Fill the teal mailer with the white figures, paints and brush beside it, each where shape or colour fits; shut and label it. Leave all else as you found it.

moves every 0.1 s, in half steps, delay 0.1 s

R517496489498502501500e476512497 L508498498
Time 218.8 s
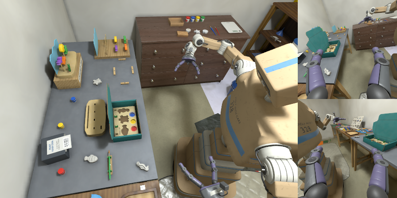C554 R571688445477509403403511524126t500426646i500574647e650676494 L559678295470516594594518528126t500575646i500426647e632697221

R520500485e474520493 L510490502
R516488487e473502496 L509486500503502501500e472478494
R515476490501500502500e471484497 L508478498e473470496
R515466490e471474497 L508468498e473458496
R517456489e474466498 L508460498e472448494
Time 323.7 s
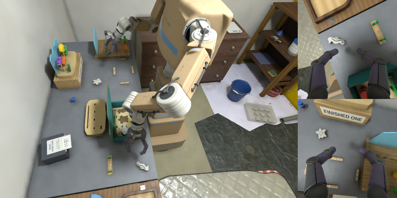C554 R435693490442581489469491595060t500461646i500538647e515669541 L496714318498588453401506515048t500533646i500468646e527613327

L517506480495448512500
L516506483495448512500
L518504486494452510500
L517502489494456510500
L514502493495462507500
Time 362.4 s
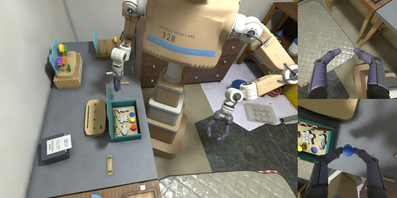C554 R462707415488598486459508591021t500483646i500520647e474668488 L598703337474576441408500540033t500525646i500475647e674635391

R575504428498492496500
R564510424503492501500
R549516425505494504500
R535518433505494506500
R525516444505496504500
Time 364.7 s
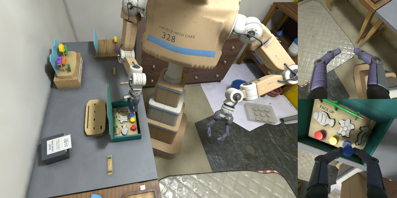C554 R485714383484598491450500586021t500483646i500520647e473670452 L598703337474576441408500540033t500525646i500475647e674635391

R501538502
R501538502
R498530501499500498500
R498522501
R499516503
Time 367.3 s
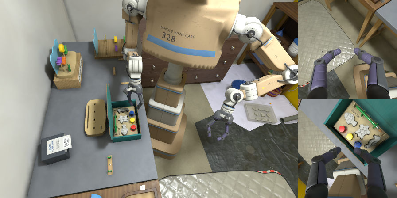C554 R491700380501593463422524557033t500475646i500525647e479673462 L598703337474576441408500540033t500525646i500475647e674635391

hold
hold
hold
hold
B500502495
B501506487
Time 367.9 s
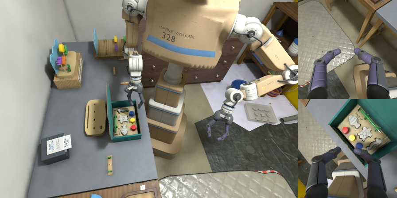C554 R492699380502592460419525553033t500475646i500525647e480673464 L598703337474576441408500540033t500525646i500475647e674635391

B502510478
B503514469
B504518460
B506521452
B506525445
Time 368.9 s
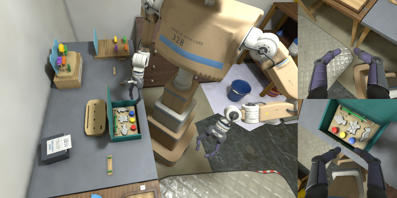C554 R490699390489592462441525577033t500475646i500525647e506673473 L576703315456576453427500568033t500525646i500475647e665635340

B510536420
B510537419
B510536418
B510536419
B509534423
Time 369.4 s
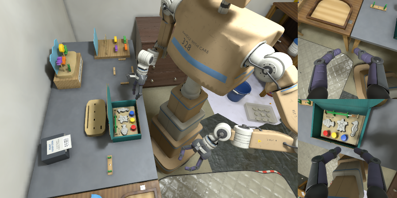C554 R491699399478592467467525591033t500475646i500525647e532673474 L550703301444576468451500587033t500525646i500475647e643635299

B509534424
B508531429
B507528437
B506526442
B506523450
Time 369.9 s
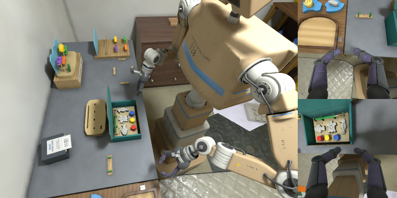C554 R494699406470592474493525597033t500475646i500525647e554673468 L525703297437576485476500597033t500525646i500475647e614635269

B505519458
B503515467
B502511475
B502507484
B501503492
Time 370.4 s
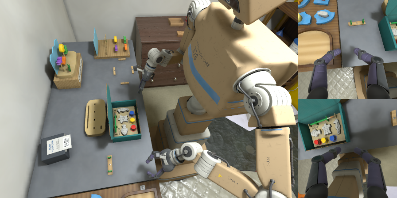C554 R497699410466592479507525597033t500475646i500525647e565673462 L511703297436576494491500600033t500525646i500475647e595635257

hold
hold
hold
hold
R493492499506490504500t500505500i500495500 L492492520488508504500t500496500i500505500
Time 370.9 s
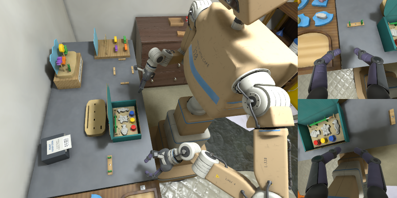C554 R497699410466592479509525596033t500475646i500525647e566673462 L510703297436576495492500600033t500525646i500475647e593635256

R485488497514478509500i500494500 L482486539476516506500t500495500
R480486497516474510500t500502500i500497500 L478484545471518504500i500505500
R479484495517472511500t500504499i500494498 L477482543471518504500t500497499i500505499
R479482495517472511500t500501500i500498500 L479482542471518501500t500500501i500501500
R477482494517470511500i500499500 L483482538470522495500t500499500
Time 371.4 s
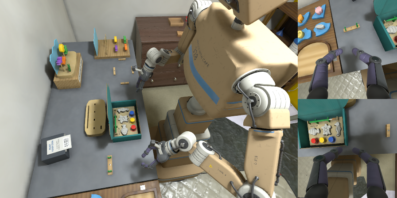C554 R493697409463592484490514599024t500479646i500520647e559672462 L505700305432573489504518598023t500520646i500481647e589646263

R474480493518468509500 L482480534470524491500e400496520
R471480492519466511500 L478476532469524489500e377470514
R460476492522462511500 L476468528466528482500e422496527
R451470492526454511500 L475462531464534474500e463528546
R447466493528452510500 L471462535467534472500e468540564
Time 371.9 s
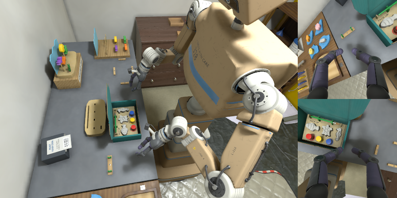C554 R484692407458590488459493591022t500481646i500519647e549670458 L499695314436575484529543586022t500519646i500481647e568647270

R443464494527450509500 L458464542472536472500e452532577
R444464500526450507500 L444466549476536476500e442526588
R445464506528452506500 L432468555480534479500
R446464510530450505500 L424468553482536482500
R450468508530450505500 L425468543484540486500
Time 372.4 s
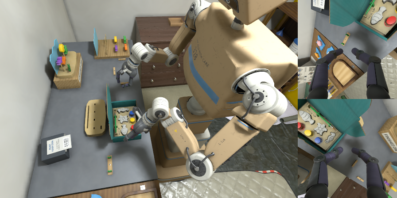C554 R468683406457590493425469559022t500481646i500519647e538665448 L486686326450585483564549558022t500519646i500481647e555655291

R458476501527448504500 L429466528486544487500
R466486495522450504500 L437468512487544489500
R470492491521450505500 L451476501491538491500
R471496488521452505500 L464482496493530495500
R477496490517460502500 L480488497496520500500
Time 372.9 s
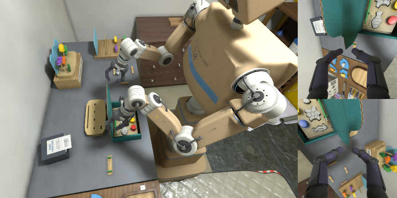C554 R457678406457590494410457510022t500481646i500519647e530660442 L468679332457590490586544525022t500519646i500481647e546655311

R485496492511470503500 L495492498
R493498495505482502500
R499496498503494501500 L502496499
L502498499500500500500
hold
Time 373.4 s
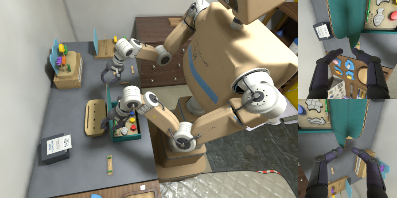C554 R452678404457590492411456484022t500481646i500519647e528657440 L465678332456590492588544516022t500519646i500481647e545655314

L503496501
hold
hold
R503498501
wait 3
R502508499 L502506499
R502520499 L500520500
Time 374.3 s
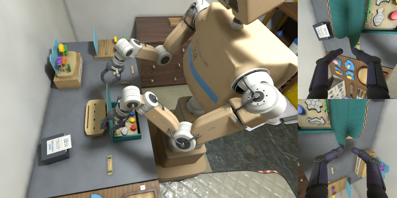C554 R452678404457590493411456484022t500481646i500519647e528657440 L465678332457590492588544516022t500519646i500481647e545655314

R502528499 L500530500
R501532502498502501500t500505500i500495500 L499532498t500495500i500505500
R500530500 L497528499
R500526500t500505500i500495500 L500526500i500505500
R503512501t500505500i500495500 L502512499t500495500i500505500
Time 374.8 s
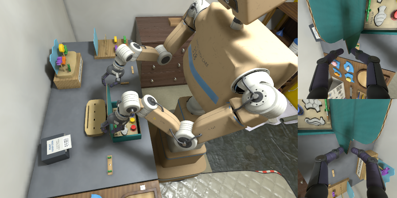C554 R452686404457590492411456485016t500484646i500516647e529659444 L464686332457590492589544516015t500516646i500484647e548657317

R503502501t500505500i500495500 L503502501i500505500
Rt500505500i500495500 L503498501t500495500i500505500
R503496501498502501500t500505500i500495500 L504498500500498500500t500495500i500505500
R512498501493514499500t500505500i500495500 L510498502507486501500t500501500i500505500
R519498502487526497500t500501500i500498499 L516496505513474503500t500502500i500505500
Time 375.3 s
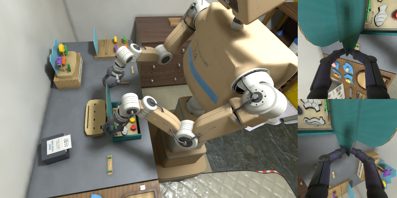C554 R452688404457590492411456486003t500491646i500510647e529659445 L464688331457590492588544516003t500510646i500490647e548658318

R526500502482538496500t500504498i500491496 L526498507518462504500t500495498i500507497
R532500501478548496500t500508495i500484491 L531500509522452504500t500489496i500513493
R536502500476554497500t500512494i500480490 L533502512525446505500t500485494i500518490
R534502496474554498500 L532502515526446507500i500518490
R535504493472554499500 L532502518527446509500i500519490
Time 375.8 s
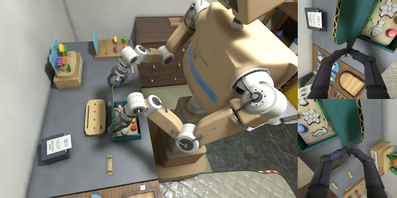C554 R458689404456590493412460526000t500493645i500509646e533663447 L470689333457590492574541554000t500508645i500492646e550659314

R536504491470554499500 L531504520529448508500
R537506488470554499500 L530506523530448509500
R534508487470550498500 L529506526530448509500
R532510488468550499500 L528508524531448509500
R532512488465552498500 L526512525534450509500e519514502
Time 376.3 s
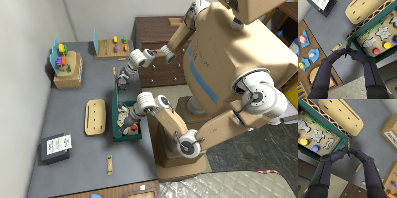C554 R467691403453588491437474574000t500495645i500509646e537665454 L478691337453588493534526590000t500506645i500492646e551659308

R532516488463550499500 L526516525533452512500e532522506
R535520489462544501500 L528520524534454514500e545528508
R536528491465536507500 L530526523532464518500
R536532491468526512500 L531532520527476522500
R535538493473512521500 L532538515518488527500
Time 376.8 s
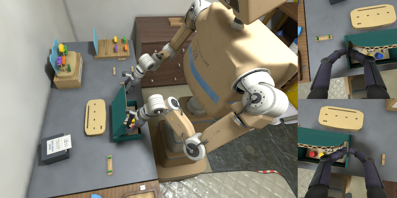C554 R475696400447583483475503597000t500494645i500508646e541667463 L485696343445583498492497600000t500506645i500493646e560664308

R535544498480500526500 L534544505508496532500
R532548501484496531500 L530546502500500538500e650514533
R529552503490496537500 L529550503497504542500e617500500
R522546507494498537500 L525544505496504540500
R518540504496500536500 L522538507496504536500
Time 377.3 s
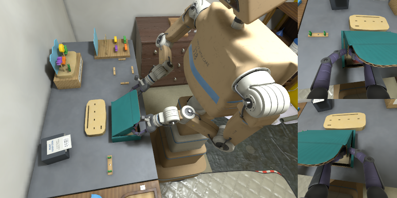C554 R483707400428564472476515596000t500494645i500508645e534661477 L492707345423564500489487599000t500507645i500493646e597673320

R513524503497500524500 L514524506497504524500
R507510501499498512500 Li500518492
hold
hold
hold
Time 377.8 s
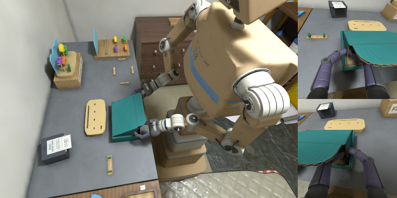C554 R485713401418549470473513595000t500493645i500508645e539664473 L494713346413549501493487599000t500507645i500493646e604672318

Lt500493496i500513494
Lt500498499i500504499
Lt500501500i500499500
Lt500503500i500497500
L501498502t500506500i500495500
Lt500509500i500492499
Li500493499
Li500494500
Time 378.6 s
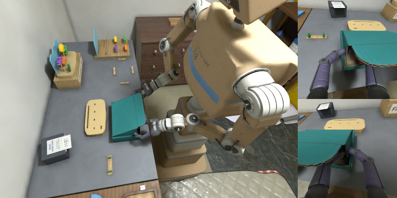C554 R485713401418549470473513595000t500493645i500508645e539664473 L495713346413550501494487599010t500513646i500486647e604672318

L506496499i500498501
L520488499i500501501
L538478499496500500500
Rt500511494i500483493 L549472499487506500500t500500501
L556470500476514501500
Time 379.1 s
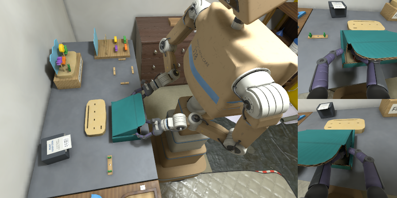C554 R485713401418549470473513595000t500493645i500508645e539664473 L498711346413550501494488599018t500517645i500482647e608671318

L555470498461522502500
L553472498451528501500
L547474500448530500500
L541476506449532501500t500494500i500506500
L527478513452534502500e510496484
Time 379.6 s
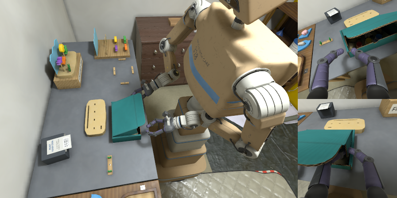C554 R485713401418549470473513595000t500493645i500508646e539664473 L512703346413550501515524596018t500517646i500483647e618668313

L511480521454534503500t500494500e495502489
L499480530456536502500t500494500i500506500e486504494
L494480532461536502500t500494500i500506500
L492480533462538504500t500494500i500506500
L493480535460538505500t500498499i500503499
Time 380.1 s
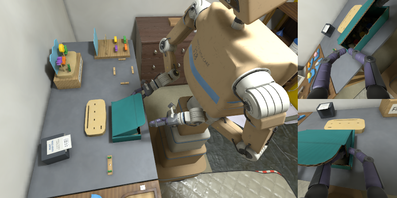C554 R485713401418549470473513595000t500493645i500507646e539664473 L515698352414550508541560569001t500508647i500491647e618668311

L494480532461538507500t500490495i500515493
L494480532462536508500t500488494i500518491
L492480533462536508500t500495498i500507497
L492482538466534508500t500496499i500505498
L491484548477524507500t500497499
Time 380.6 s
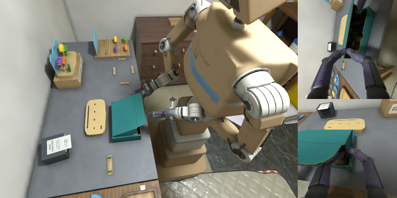C554 R485713401418549470473513595000t500493645i500507646e539664473 L513694362416550520553581525000t500505646i500494646e612670310

L490488555487514505500i500505498
R502498499 L490492555495506503500t500497498
L493496544498502501500i500505498
L498496523
L501496506
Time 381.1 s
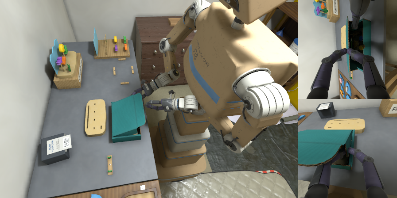C554 R485713401418549470473513595000t500493645i500507646e539664473 L510691375416549524552585508000t500506646i500493647e608671321

hold
Li500504498
hold
Lt500497499
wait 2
Lt500498498
L504500498
Rt500513493i500484493
hold
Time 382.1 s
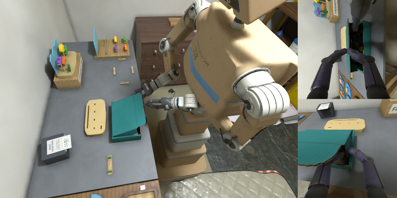C554 R485713401418549470473513595000t500493645i500507646e539664473 L510691376416549524552585508000t500506645i500493646e607671322

hold
Rt500509496i500489496 L491504496500502500500
Rt500503499i500497499 L478512493
Rt500499500i500501500 L477512494
R504496500t500497500i500503500 L482510496
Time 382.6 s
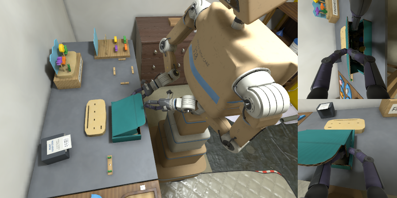C554 R485713401418549470473513595000t500493646i500508646e539664473 L506693375417549525552585508000t500507645i500493646e605672320

R517490507t500494500i500505500 L492504497
R531484516t500490500i500508500 Lt500493497i500510495
R533478534t500493500i500506500e535506534 Lt500498499i500503498
R527476552t500504500i500496500e546502550
R510472558503500501500t500504500i500495500e538492561
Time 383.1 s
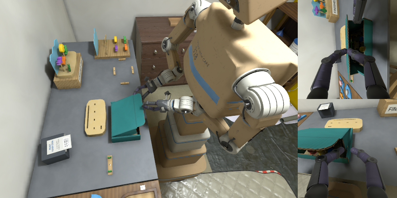C554 R491710406419550470473513595016t500483646i500516646e543665477 L505695375417549525552585508000t500506645i500493646e603672319

R494464557508496498500t500504500e514480562 Lt500499500i500503499
R472448533513492495500t500504500i500495500e477472543
R458436501516486492500i500495500
R456452475510486488500t500504500i500495500 L501498497
R459476465502490486500t500504500i500495500
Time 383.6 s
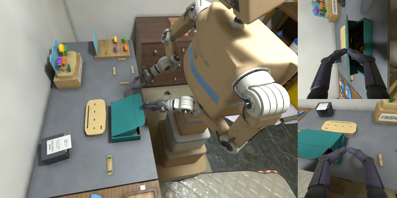C554 R485698414424556469466506594000t500491646i500508647e542660490 L505695375417549525552585508000t500506645i500493646e603672319

R462488461498492483500t500502499i500497498 Lt500494497i500510495
R464496460494492480500t500507497i500490495 Lt500483490i500525484
R467504458492494480500t500506498i500491496 Lt500482489i500528482
R470510459489494479500t500503499i500495498e495514473 Lt500489494i500518490
R468512456488492477500t500503499e502528452 Lt500496498i500508497
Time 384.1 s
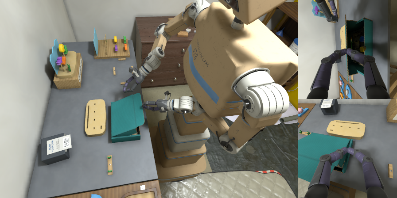C554 R474697403435566462462515591000t500493646i500506646e531653491 L504695375417549525552585508000t500504644i500494645e603672319

R457516443486492473500i500495498e499536420 Lt500502500i500500501
R445522427485490467500e487532387 L502498499t500505501i500496502
R450528420488492472500t500502498e484522382 Lt500508501i500494501
R461532419491494482500e490510388 Lt500502499i500501498
R467538418t500502499i500496498e497504394 Lt500498498i500504497
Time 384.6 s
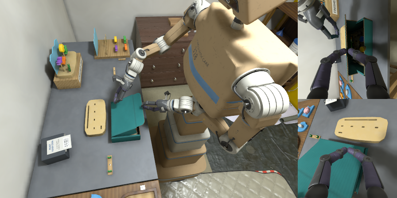C554 R461704386455574450462535586000t500493646i500506646e529660468 L504695374417549525553585508004t500511645i500490646e603672319

R472542420e499496402 Lt500495498i500508497
R478546430501500502500e491486417 Lt500496499
R481546447 Li500504499
R486542464 Lt500497499i500505498
R492536480 Lt500501501i500500501
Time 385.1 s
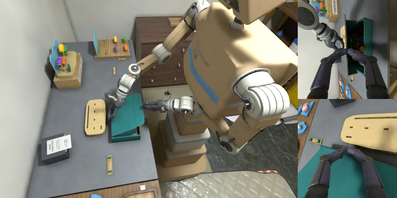C554 R455716367458574448463538585000t500493646i500506646e527658444 L505695374417549525552585508000t500508644i500494645e603672319

R498526492
R504514500
R504504503 Lt500496499i500505498
R504502503t500506497i500491496 Lt500491496i500512494
Rt500511495i500484492 Lt500490496i500513493
